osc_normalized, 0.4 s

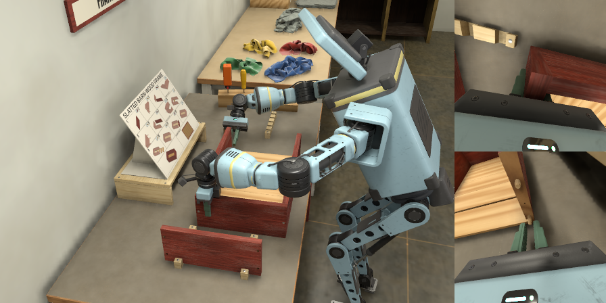R 631 34 40, -14 85 -51, 99 16 0, 15. L 511 529 73, 0 0 -100, 17 -99 0, 19. Base. Camera -59 1610 1117, 35 -76 -55, -92 -39 -3

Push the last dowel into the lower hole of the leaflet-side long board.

[0.006, -0.024, 0.004, 0.000, 0.000, 0.000, 0.73, 0.000, 0.000, 0.000, 0.000, 0.000, 0.000, 1.00, 0.000, 0.000, 0.000]
